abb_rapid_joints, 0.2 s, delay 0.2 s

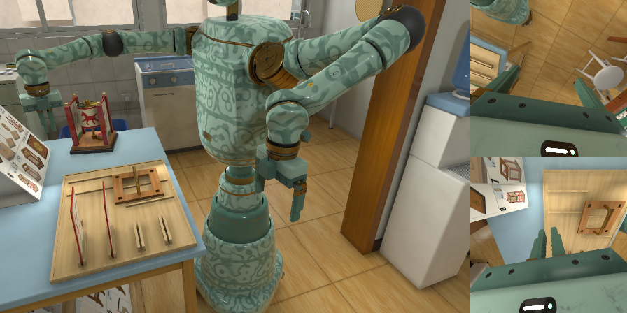R joints 95 26 -97 54 -117 102 84, 612 -242 274, 0 0 -100, -100 -3 0, 12. L joints 38 121 -56 130 120 -70 34, 240 487 288, 1 -2 -100, -1 100 -2, 110. Torso joints 389. Base. Camera 639 917 717, -49 -73 -48, -84 55 2
T_ROB_R: MoveAbsJ [95.3,25.9,-97.3,53.5,-116.9,102.1,84.1], vmax, fine, tool0;
T_ROB_R: g_MoveTo 11.7;
T_ROB_L: MoveAbsJ [38.5,121.4,-56.3,129.6,120.3,-70.3,33.6], vmax, fine, tool0;
T_ROB_L: g_MoveTo 110.0;
Set_torso [388.7];
Set_base [0.0,0.0,0.0];

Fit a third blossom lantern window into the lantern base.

T_ROB_R: MoveAbsJ [95.3,25.9,-97.4,53.4,-116.9,102.1,84.0], vmax, fine, tool0;
T_ROB_L: MoveAbsJ [38.4,121.5,-56.2,129.8,120.2,-70.3,33.8], vmax, fine, tool0;
Set_base [6.2,18.8,3.1];
